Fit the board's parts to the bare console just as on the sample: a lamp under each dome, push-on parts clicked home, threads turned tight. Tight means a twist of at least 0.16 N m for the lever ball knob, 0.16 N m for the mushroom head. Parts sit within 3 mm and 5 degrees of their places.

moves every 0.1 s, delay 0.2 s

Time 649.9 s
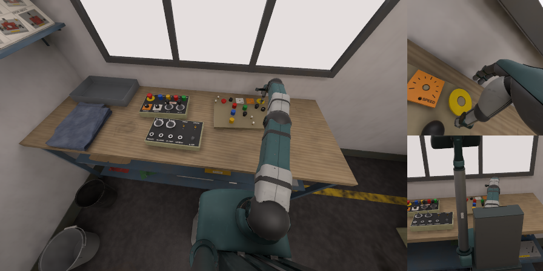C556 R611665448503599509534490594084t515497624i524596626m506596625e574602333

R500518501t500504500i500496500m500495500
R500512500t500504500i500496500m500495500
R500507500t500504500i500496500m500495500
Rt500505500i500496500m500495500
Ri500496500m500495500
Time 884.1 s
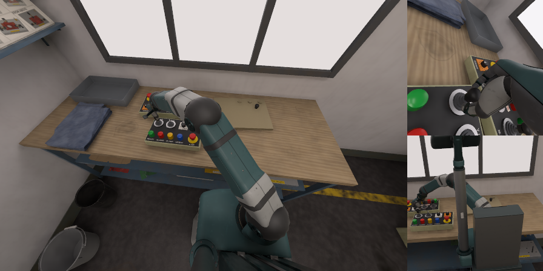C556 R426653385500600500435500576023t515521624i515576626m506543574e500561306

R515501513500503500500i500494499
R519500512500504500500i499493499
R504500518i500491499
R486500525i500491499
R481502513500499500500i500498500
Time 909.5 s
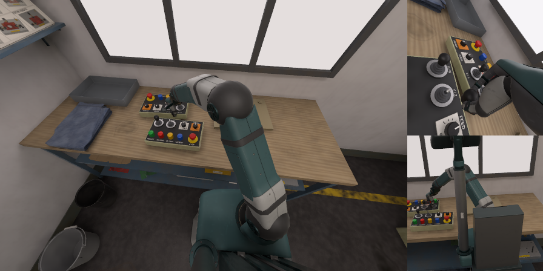C556 R453644389501600499446501584014t515525624i515564625m507544563e513549302

R496506498
hold
hold
R500503501499501500500
R501506501497502500500
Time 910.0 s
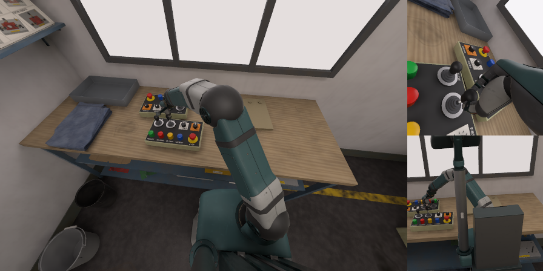C556 R446648387500600499443501582014t515525624i515564625m507544563e510552303

R501508501498502500500
R501508501
R501508500
R501508500
R500508500
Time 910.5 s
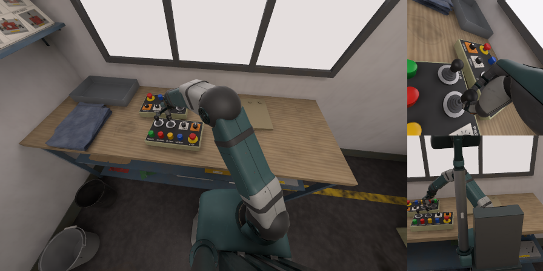C556 R447651388500600497445502583014t515525624i515564625m507544563e509553305

hold
Ri502488496m500501499
hold
R500502498t500511497i501491497m500501500
R500501486501498500500t500504499i500497499m500500501
R500500476502495500500t500498500i500501500m500499501
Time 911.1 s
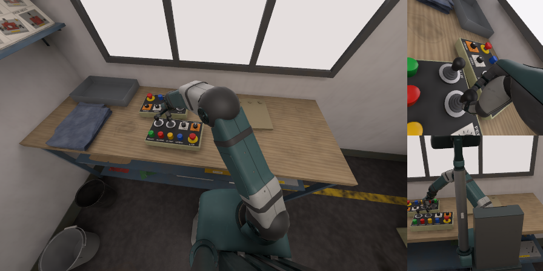C556 R447652388500600497445502583015t515524625i515563625m507545562e509554305

R503500485502497500500t501494501i501500500
R508500502501501500500t500491501i501496499
R516501509500503500500t500496500i502494498m500499505
R519501508499503499500t500499500i500494498m500499507
R506500517t500501500i500493499m500499507
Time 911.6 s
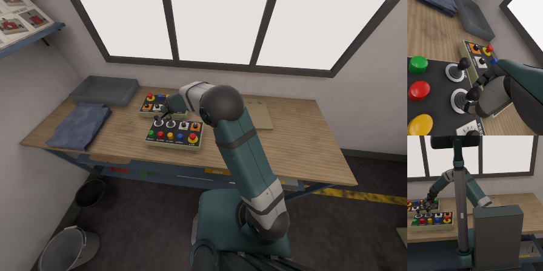C556 R448652384500600500442500582024t515522625i515576626m507544563e510551302

R488500526i501492499m500500506
R482500514500499500500i500498500
R485500494500497500500i500501500
R484498487501497501500t503504500i500502501
R481499490501497501500t506505500m500501501
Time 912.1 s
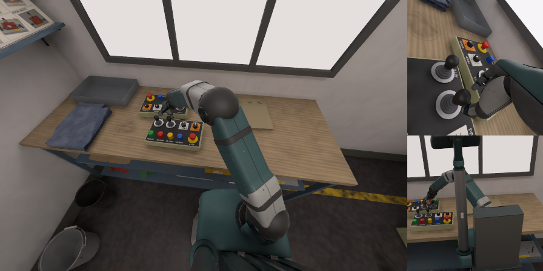C556 R447653391501600499444501583024t511518625i515570625m507543573e508555306

R495500483t507508499i500501500
R513500475t506511499
R520498486500501500500t502505499
R516499505500503500500t499500500
R517501513499504500500
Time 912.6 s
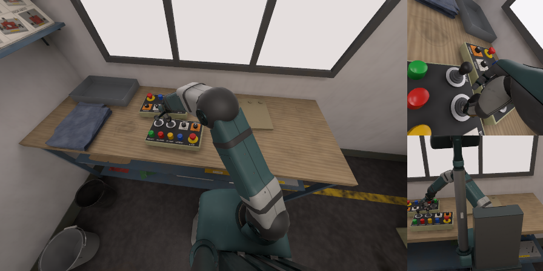C556 R446653382500600500441500581020t517523624i515573625m507544574e509551302

R520500510499504500500t498498501i499495500
R506499517t499498500i499493499
R488500526
R482502515500498500500i500497500
R486501495500497500500i500501500
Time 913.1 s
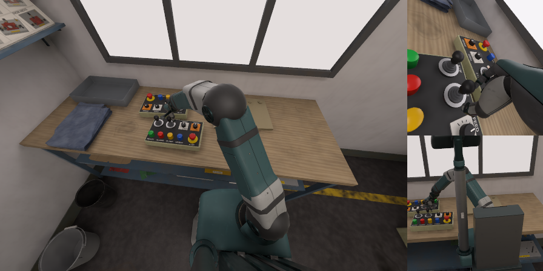C556 R451652388500600500445500584022t515522624i515573625m507544574e510552304

R484498488501496500500t503504500
R481499491501497500500t506505500i500501500
R495500483500498501500t507508500
R513500474t505512500
R520499485500501500500t501506500
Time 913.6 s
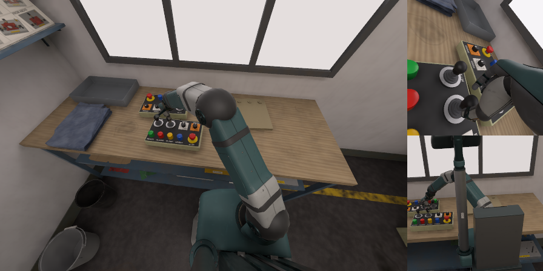C556 R442653388501600500441501581028t514515625i515572625m507544574e507554304

R516499505500503500500t499500500
R517501513500504500500t498498500
R520501511500504500500i499495500
R506500518t499498500i499493499
R488501526i500492499
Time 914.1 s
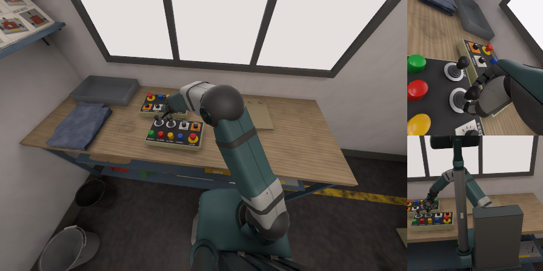C556 R450653385500600500444500583023t516523624i515578626m507544574e512550302

R481501515500499500500i500498500
R486500495500497500500i500501500
R484498488500497500500t503504500
R481500490500497500500t506505500
R495500483t507508499
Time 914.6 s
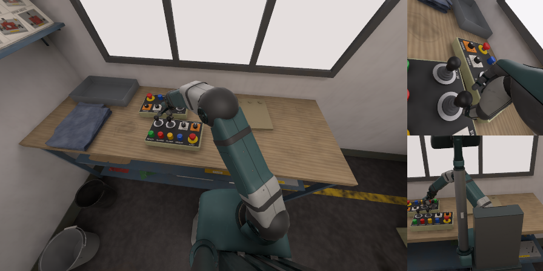C556 R445653389501600500443501582026t510517624i515571625m507544574e507555306

R512500474t506512499
R519498486t502505499
R516499505500503500500t499500500
R517501513500504500500t498498501
R521501510500504500500i499495500
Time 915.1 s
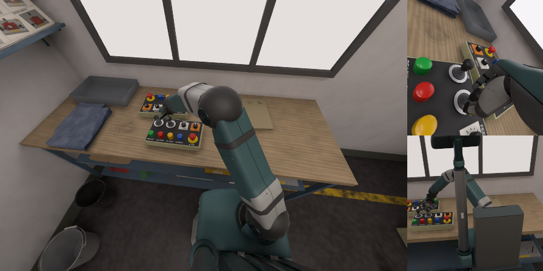C556 R446653382500600500441500581021t517524624i515575626m507544574e509551302

R507500517t499499500
R487500527i501492500
R481501516500499500500i501498500
R486500495500497500500
R484499487500497500500i500502500
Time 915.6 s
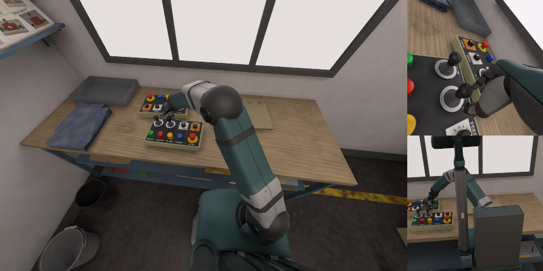C556 R448653392500600500444501583023t514519624i515571626m507544574e509556307

R481500490500497500500t507504501
R495500483t508508500
R512500474t507512500
R519499486501501501500t503506499
R516499505500503500500t499500500
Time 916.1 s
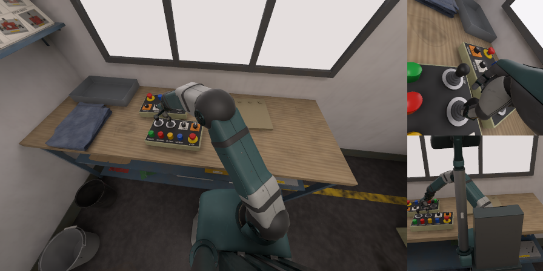C556 R444653384501600499441501581023t516520625i515572626m507544574e509552302

R517501513499504500500t498498500
R520501510499504500500i499495499
R507500517i499494499
R488500527t499499500i499492499
R481501515500498500500i500497500
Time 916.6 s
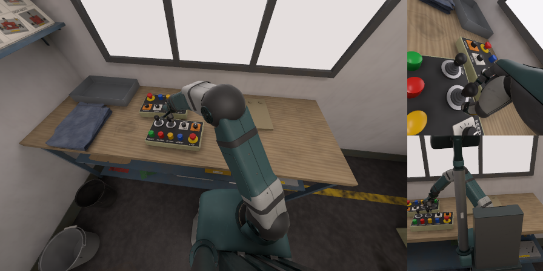C556 R451653385500600500444500583023t516522624i515578626m507544574e511551303

R485501495500497500500i500501500
R484499487501496500500t503504500
R482500490t507505500
R495500483500498501500t508508500
R512500474t506511499
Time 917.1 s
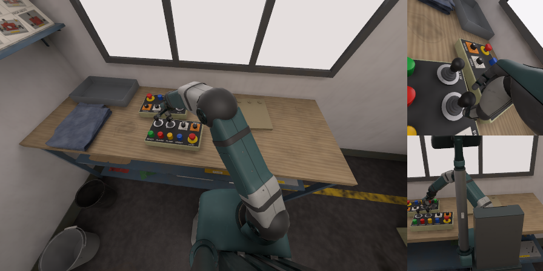C556 R444653389501600499442501581027t509515625i515572625m507544574e507556306

R520499486500501500500t502505499
R516499505500503500500t499500500
R517501513500504500500t498498500
R520501508500504500500i499495499
R505500505500501500500i500493499
